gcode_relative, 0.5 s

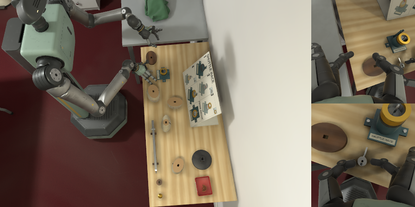R 535 66 19, 53 23 -82, 40 -92 1, 31, tips 0 -26 129, 23 103 129, 0 23 131, -23 100 132. L 605 243 127, 63 -21 -75, -30 -95 2, 46, tips 0 33 145, 23 -100 132, 0 -31 147, -23 -100 132. Base. Camera 615 -769 1548, -2 35 -94, 100 -4 -4

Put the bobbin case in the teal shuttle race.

T1 G91 G1 X0.2 Y0.1 Z-0.7 A0.0 B0.0 C0.0 S21.6
T1 M100 (thumb) 0.0 5.0 0.1
T1 M100 (middle) 0.0 -5.1 -0.3
T2 G91 G1 X0.0 Y0.0 Z0.0 A0.0 B0.0 C0.0 S45.9
